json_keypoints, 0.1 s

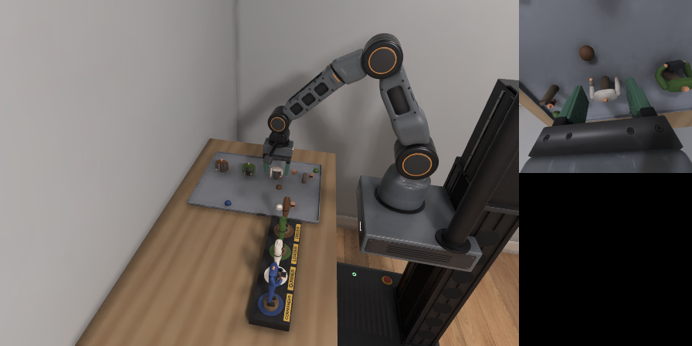R 474 -31 49, 0 1 -100, 100 1 0, 61. Base. Camera 361 884 683, 15 -80 -58, -98 -21 3
{"arm": {"points": [474.0, -31.3, 169.3, 433.9, -31.2, 49.2, 515.0, -30.2, 49.5]}, "base": [0.0, 0.0, 0.000]}

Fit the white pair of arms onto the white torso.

{"arm": {"points": [473.9, -31.3, 169.5, 453.0, -31.0, 49.4, 495.8, -30.4, 49.6]}, "base": [0.1, 0.0, -0.001]}
